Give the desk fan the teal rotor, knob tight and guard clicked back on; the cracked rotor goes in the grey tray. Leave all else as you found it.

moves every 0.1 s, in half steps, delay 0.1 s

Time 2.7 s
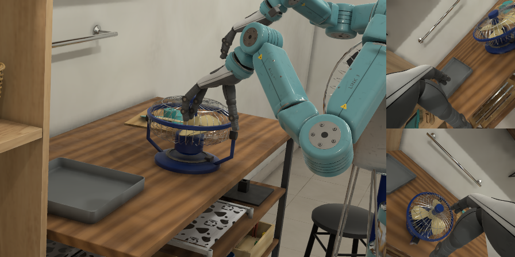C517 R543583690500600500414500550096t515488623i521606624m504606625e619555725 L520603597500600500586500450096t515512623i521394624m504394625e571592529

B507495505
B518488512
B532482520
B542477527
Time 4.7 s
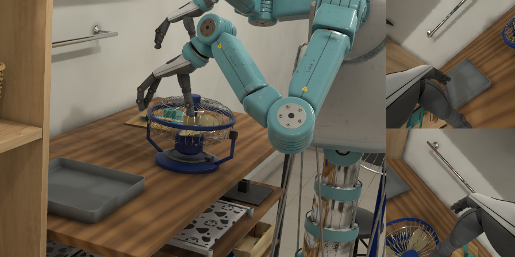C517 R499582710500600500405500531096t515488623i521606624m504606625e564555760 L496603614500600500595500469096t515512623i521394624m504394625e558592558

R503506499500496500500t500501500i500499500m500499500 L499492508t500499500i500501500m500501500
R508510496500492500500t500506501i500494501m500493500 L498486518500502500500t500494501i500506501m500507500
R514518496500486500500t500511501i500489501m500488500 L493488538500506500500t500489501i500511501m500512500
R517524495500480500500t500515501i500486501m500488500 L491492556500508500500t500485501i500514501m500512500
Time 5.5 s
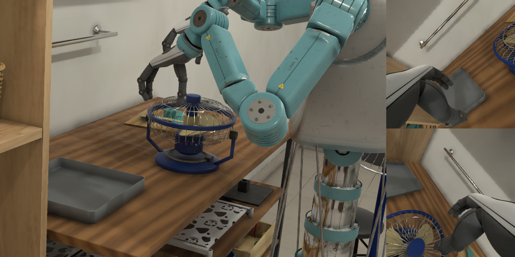C517 R505590708500600500400500510068t515506624i521588625m504589625e569559764 L493600633500600500592500460063t515492624i521414625m504413625e546593570

R529542489498466499500t500504500i500498500m500498500 L488500581500512500500t500499500i500500499m500501500
R529538491498470499500t500497500i500500499m500497500 L490500564502510501500t501486498i500508499m500504499
R524532492500474500500i500499500 L492498546502506501500t500501500i500503500m500502500
R519526494500478500500 L496500530501504503500t500497500m500505500
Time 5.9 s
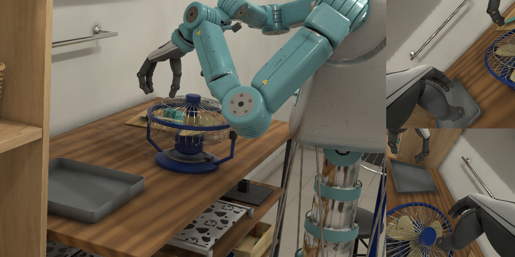C517 R511599706500600500401500486059t515511625i521585625m504586625e575563769 L490600649500600500588500453045t516481624i521423625m504420625e538594583

R514520496501486498500 L499500515i500501500m500504500
R510512497500490500500 L499500504t501483497i500511498m500505499
Lt500499500i500501500m500502500
R500502500 Lt500490498i500507499m500504499
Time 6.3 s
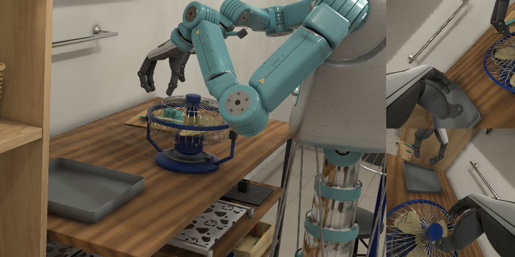C517 R513602705500600500403500476060t515510625i521584626m504585625e578564771 L490600651499600500588501452032t516475623i521430624m504426625e537594586

Lt499508501i500495501m500499501
hold
hold
R500498500 L500498500
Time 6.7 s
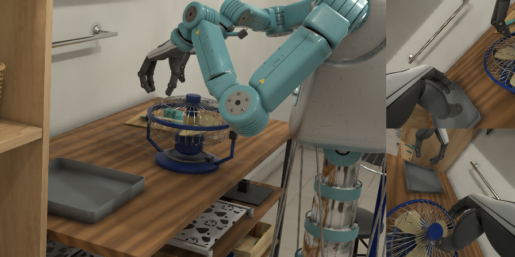C517 R513602705500600500403500476060t515510625i521584626m504585625e579564771 L490600651499600500588501452038t515479624i521427625m504426625e537594586

Re496510499 Le494506506
R500498500e491516501 L500498500e486514510
Re489520502 Le479520512
Re486518504 Le476522513
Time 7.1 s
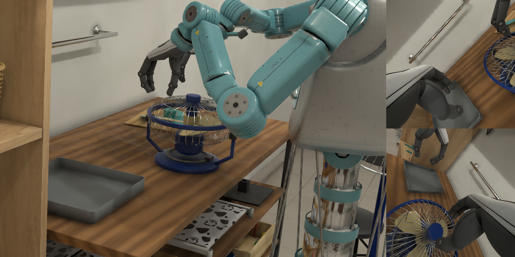C517 R513602705500600500403500476060t515510625i521584626m504585625e578566771 L490600651499600500588501452040t515481624i521426625m504425626e536595587

Re486520504 Le476522515
Re486520504 Le476522515
R500500500e487516502 L500500500e479518512
R500502500e491512501 L500502500e485512507
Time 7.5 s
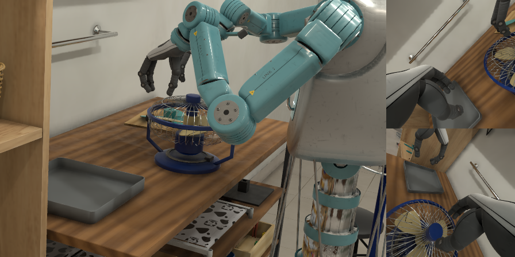C517 R513602705499600500403499476060t515510625i521584626m504585625e575570772 L490600651499600500588501452040t515481624i521426625m504425626e532600589

Le492506504
hold
hold
hold
hold
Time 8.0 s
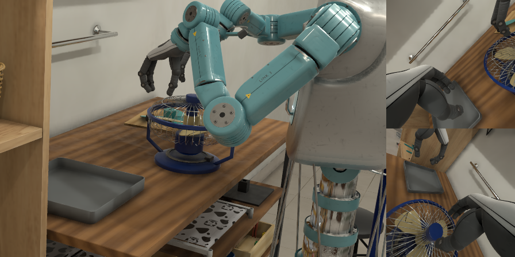C517 R513602705499600500403499476060t515510625i521584626m504585625e574572772 L490600651499600500588501452040t515481624i521426625m504425626e529602590

R498510499
R498520499501500498500
R499534497
R499544497
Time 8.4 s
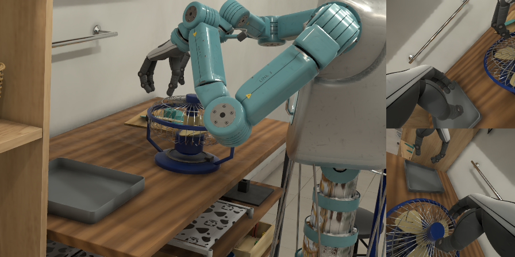C517 R513605705500600500403500476060t515510625i521584626m504585625e574573772 L490600651499600500588501452040t515481624i521426625m504425626e530602590

R500546500
R502542501
R500532500
R500522500
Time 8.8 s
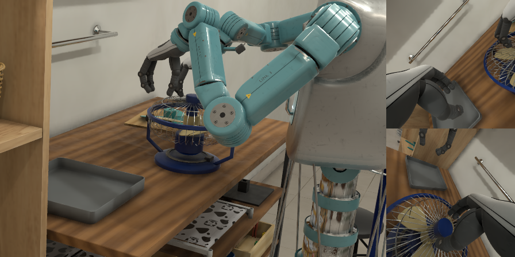C517 R513614705500600500403501476060t515510625i521584626m504585625e576577772 L490600651499600500588501452040t515481624i521426625m504425626e530602590

R500512500
hold
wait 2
Rt500504500i500495500m500495500
hold
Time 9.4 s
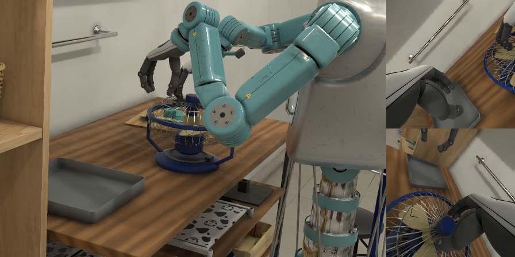C517 R513616705500600500403500476060t515510625i521584626m504585625e577578772 L490600651499600500588501452040t515481624i521426625m504425626e530602590

Rt500504500i500495500m500495500
Rt500504500i500495500m500495500
Rt500504500i500495500m500495500
Rt500504500i500495500m500495500
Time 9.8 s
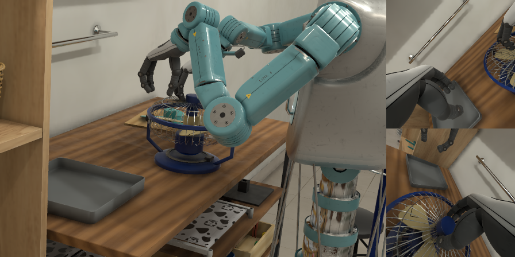C517 R513616705500600500403500476050t515514625i521578626m504579625e577578772 L490600651499600500588501452040t515481624i521426625m504425626e530602590

Rt500504500i500494500m500495500
Rt500504500i500494500m500495500
Rt500504500i500494500m500495500
Rt500499500i500499500m500495500
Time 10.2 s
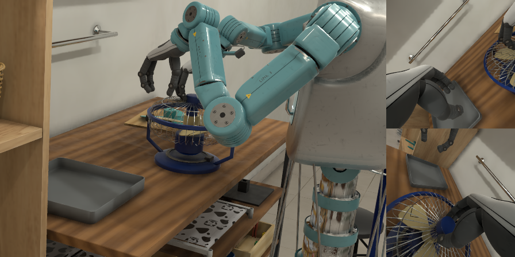C517 R513616705500600500403500476040t515518625i521572626m504573625e577578772 L490600651499600500588501452040t515481624i521426625m504425626e530602590

Rm500495500
Rt500512498i500491498m500497499
Rt502533491i499478494m500491497
Rt505549479i499468487m500484493
Rt506551476i499465485m501482493
R499498502t506549477m501482493
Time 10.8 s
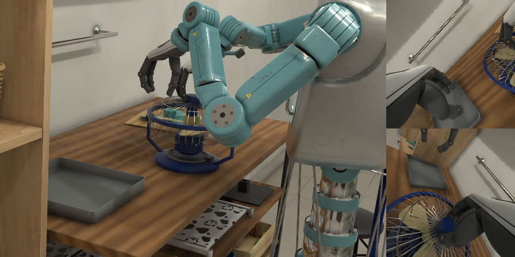C517 R513616705500600500403500476035t515520624i521570626m504570625e577578771 L490600651499600500588501452040t515481624i521426625m504425626e530602590

R499494502t505542483i499470488m501485494
R499490502
R499484502t505547479i501466486m501483493
R499480504t507551475i503463484m502481493
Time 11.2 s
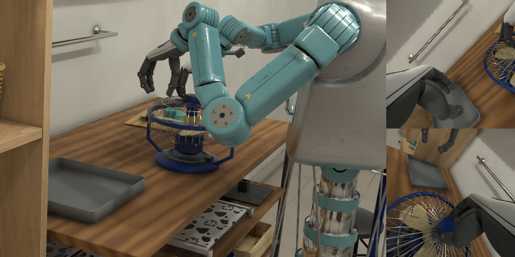C517 R513616705501600500403501475034t514521624i517570625m503570625e576578771 L490600651500600500588501452040t515481624i521426625m504425626e530602590

R497474501
R498470499
R500484500t505549477i500466485m501482493
R500492500t504543482i500470488m500484494
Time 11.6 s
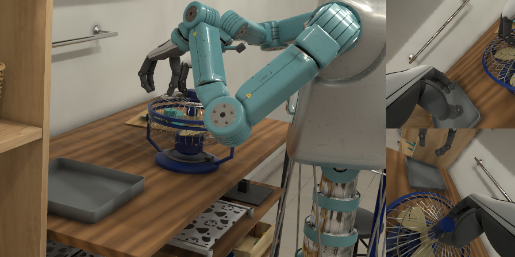C517 R513612705500600500403500476034t515521624i520570625m504570625e576576772 L490600651499600500588501452040t515481624i521426625m504425626e530602590

R500496500
Rt506547479i497467487m501483493
Rt509550475i492467485m501481492
R498498499t511548477i491470486m501481492
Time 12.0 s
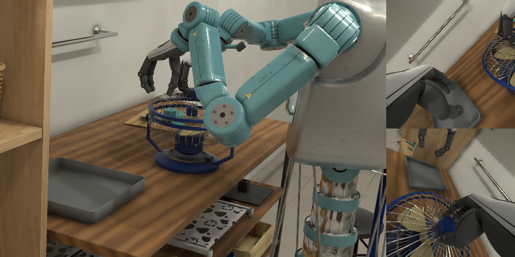C517 R513611705500600500403500476032t511522624i528567625m504570625e576576772 L490600651499600500588501452040t515481624i521426625m504425626e530602590

R500492500t511543482i493473488m501483493
R500482500t511539485i495474490m502485494
R500472500t510537487i494476491m502486495
R500468500t509535488m501487496
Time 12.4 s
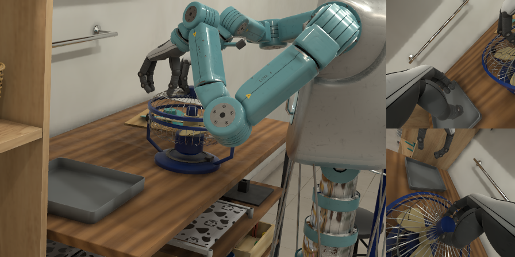C517 R513609705500600500403500476033t513521624i527568626m503569625e575575772 L490600651499600500588501452040t515481624i521426625m504425626e530602590

R500474500t508534489i494477492m501488496
R500480500498506499500t505533489i497477492m501489496
R500488500498536499500t502532490i498478493m502491497
R500496500500570500500
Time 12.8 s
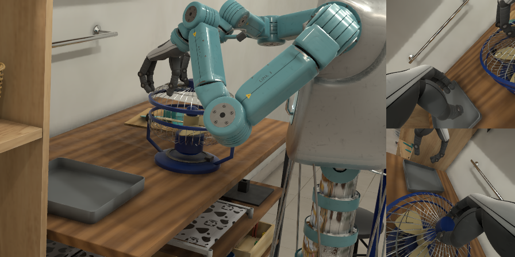C517 R513604705501600499401501486034t519520625i521570626m503568625e573573771 L490600651499600500588501452040t515481624i521426625m504425626e530602590

R499498497502588501500e449498448
R500498500502586501500t500531491i499478493e443470450 L500500500
R501490509502558501500e464458476 L502500505501504498500
R505486521502528501500t499531490i500479493e490462503 L506502513501510498500e494492494
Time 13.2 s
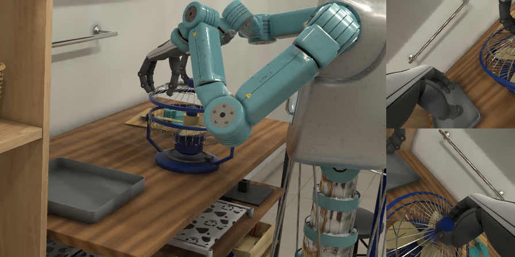C517 R513604705500600500407500537034t519520625i520569626m504568625e565571764 L490600651500600500588500452040t515481624i521426625m504425626e530602590

R509488539500514500500e513462530 L510504525500518500500e489486488
R515494560501512498500e528454546 L514508533500524500500e491490495
R520496581501516498500e543448558 L518510540500530500500
R523498595500522500500e558464563 L519512547500534500500
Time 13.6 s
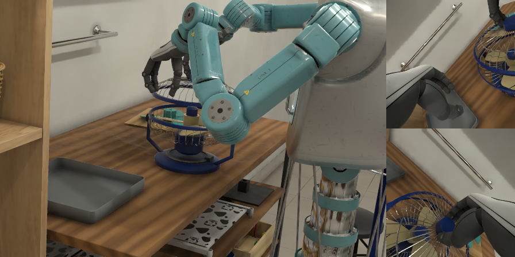C517 R516602717501600500413500549034t517520625i522569626m504569625e569560771 L493602658500600500578500438040t515481624i521426625m504425626e528600590

R527500603500524500500e568480560 L522514552500538500500
R528500606500526500500 L523514555500540500500
R532498607500526500500t500530491 L524514553500540500500
R535498604500526500500 L522512552500540500500
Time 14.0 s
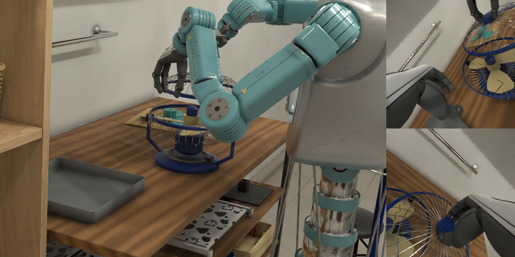C517 R521602736500600500422500563034t517520625i522569626m504569625e580557780 L497604668500600499561500421040t515481624i521426625m504425626e527600593

R542500602501526498500 L522512552500540500500
R547500600501526498500 L523512555503540499500
R554500598501524498500 L523512555503540499500
R558498593502524501500 L524512553500540500500
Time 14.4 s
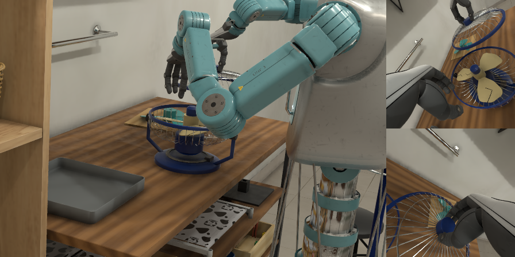C517 R532602760501600499436501577034t515520624i522569626m504570625e602555790 L502607680500600500532500405040t515481624i521426625m504425626e526599601

R564498589502526501500 L522514552500540500500
R569498586500526500500 L522514552500540500500
R572500583501524498500 L524514553500538500500
R575504582501524498500 L524512553502538501500e489482536
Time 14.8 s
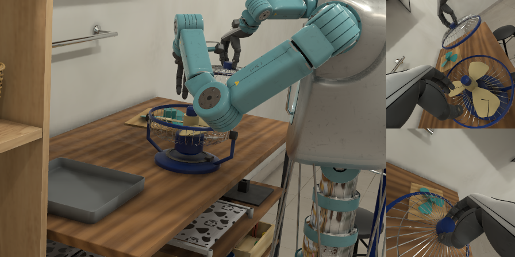C517 R545602776500600499450501586034t515520624i522569626m504570625e618553792 L507610690500600499507499400040t515481624i521426625m504425626e525598607

R576514578500524500500 L522512550501538498500e484474533
R573528575502522501500 L519512549501536498500e487476536
R566548566502520501500 L517510542500532500500
R556568556501518498500 L515508535500526500500
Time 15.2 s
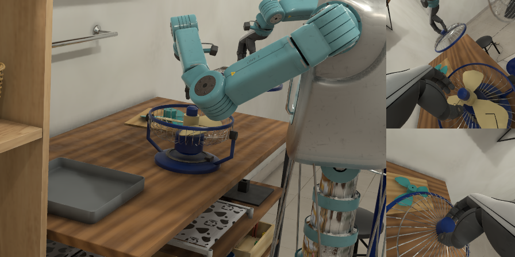C517 R560606792500600500464500593034t515520624i522569626m504570625e637549791 L511613700501600499480500402040t515481624i521426625m504425626e522593615

R541586540501512498500 L510506525502518501500
R525600526500508500500 L507504515502512501500
R513606511 L502502507500506500500
R503608503
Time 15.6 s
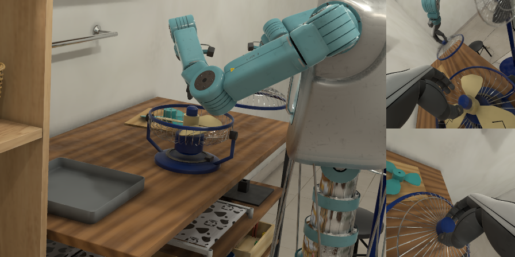C517 R568625799501600500472500596034t515520624i522569626m504570625e642549789 L513614705500600500468500405040t515481624i521426625m504425626e522592620

R500600500
R501586498
R501568498
R501552498
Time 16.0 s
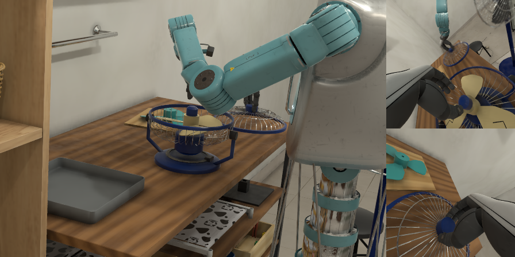C517 R568647799501600500472500596034t515520624i522569626m504570625e633557791 L513614705501600500468500405040t515481624i521426625m504425626e522591621

R500534500
R500522500
hold
Rt503530491m501489496
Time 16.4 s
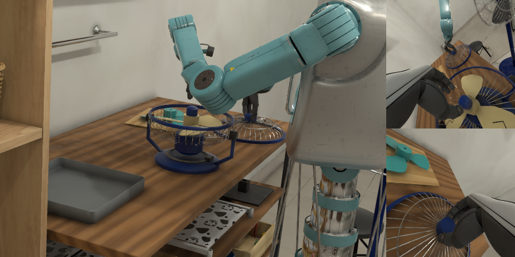C517 R568652799501600500472500596034t515520624i522569625m504569625e631559791 L513614705501600500468500405040t515481624i521426625m504425626e522591621

R500502500
hold
hold
R500500500500500500500
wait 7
Rt502522495i498486496m501493498 L500500500500532500500
R500502500t501507499i499496499m500498499 L500500500500566500500
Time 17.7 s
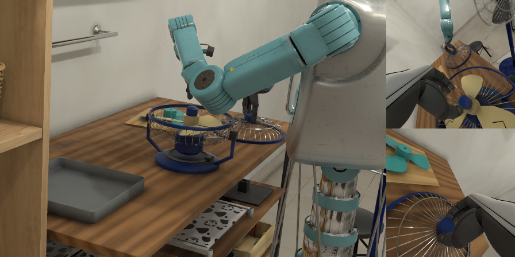C517 R568652799501600500472500596034t515520624i522568625m504569625e631559791 L513614705501600500468500405040t515481624i521426625m504425626e522591621

R500502500t500499500i500501500m500501500 L500500500500582500500
R500500500t500499500i501501500m500501500 L502500501500582500500
R500488500t500499500i500502500m500502500 L502500501500582500500e490432558
R496474501t500498500i500502500m500502500 L502500501500578500500e489420555
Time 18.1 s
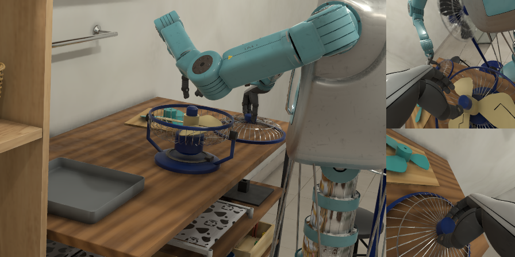C517 R568652799501600500472500596038t515517625i522570626m504571625e631559791 L513614705500600499425500434040t515481624i521426625m504425626e520583630

R480462503500494500500t500496500i500507500m500506500 L498502499502552501500
R457460506498488499500t500492499i500511500m500511500 L498506499502526501500e499470521
R428468511500482500500i500512500m500511500 L499514497500516500500
R405484515500478500500t500495500i499508500 L498518499500516500500
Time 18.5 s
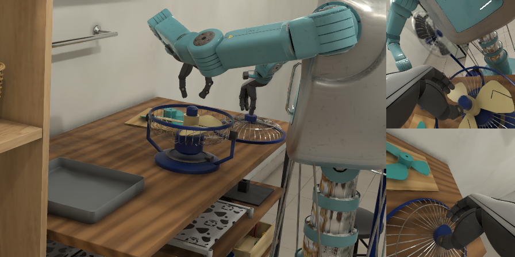C517 R564645800501600500468500595049t515513625i522577626m504577625e632557791 L514614705500600500405500468040t515481624i521426625m504425626e519572638

R394496517500474500500t500498500 L500524500500520500500e509488522
R389498520499472502500 L502528501500522500500e510482527
R390500518499472502500t500501500 L500534500500520500500e513486528
R390500518500472500500 L500536500500516500500e515492529
